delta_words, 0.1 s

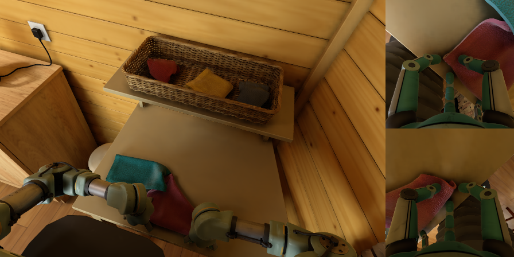R 90 856 187, 1 100 5, -21 5 -98, 40, tips 0 -28 147, 24 14 147, -24 14 147. L -116 855 249, 4 100 8, 41 -9 91, 40, tips 0 28 146, 24 -14 147, -24 -14 146. Base. Camera 874, 6 79 61, 100 -7 0

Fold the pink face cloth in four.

R down 3 tipaway 0t500500500i500500500m500500500 L left 1 down 3 tipaway 0 open 1t500500500i500500500m500499500 B500500500
